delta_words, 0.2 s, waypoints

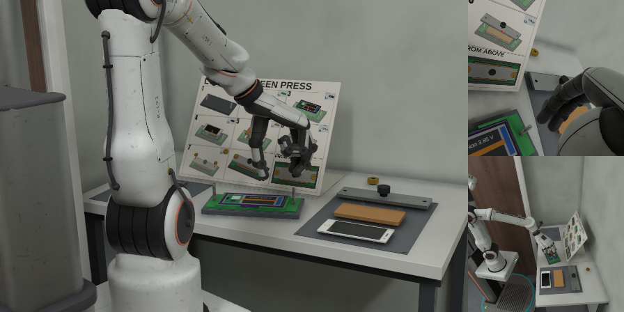R 90 407 1308, 0 100 1, 92 -1 39, 56, tips 22 28 177, 34 105 178, 9 105 178, -14 57 94, -31 56 85. Base. Camera 519, -1 27 96, 100 3 0

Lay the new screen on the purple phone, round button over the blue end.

R right 8 near 8 tipnear 1 cw 9 open 1t500500500i500501500m500499500r500500500l500500500
